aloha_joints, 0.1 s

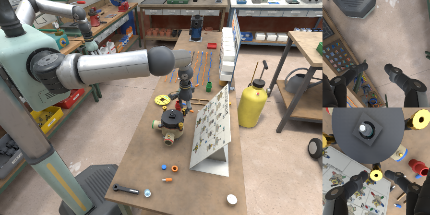R joints 99 48 -122 80 -66 10 53, 574 -400 159, 0 0 -100, 36 93 -1, 32, tips 0 -26 145, 23 101 131, 0 24 146, -23 102 130. L joints 122 56 -123 120 -76 11 61, 455 301 286, 0 1 -100, -1 100 1, 32, tips 0 26 145, 23 -103 129, 0 -24 147, -23 -100 131. Torso joints 822. Base. Camera -65 -874 857, 53 54 -65, 69 -72 -5
[2.122, 0.975, -2.144, 2.097, -1.333, 0.197, 1.065, 0.25, 0.000, 0.026, 0.145, 0.023, -0.103, 0.129, 0.000, -0.024, 0.147, -0.023, -0.100, 0.131, 1.726, 0.846, -2.133, 1.394, -1.150, 0.172, 0.923, 0.26, 0.000, -0.026, 0.145, 0.023, 0.101, 0.131, 0.000, 0.024, 0.146, -0.023, 0.102, 0.130, 0.822, 0.000, 0.000, 0.000]

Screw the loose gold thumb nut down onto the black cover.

[2.123, 0.974, -2.144, 2.096, -1.334, 0.199, 1.065, 0.26, 0.000, 0.026, 0.145, 0.023, -0.103, 0.129, 0.000, -0.024, 0.146, -0.023, -0.103, 0.128, 1.749, 0.836, -2.177, 1.395, -1.126, 0.196, 0.488, 0.20, 0.000, -0.022, 0.145, 0.023, 0.103, 0.129, 0.000, 0.020, 0.146, -0.023, 0.102, 0.129, 0.821, 0.000, 0.000, 0.000]
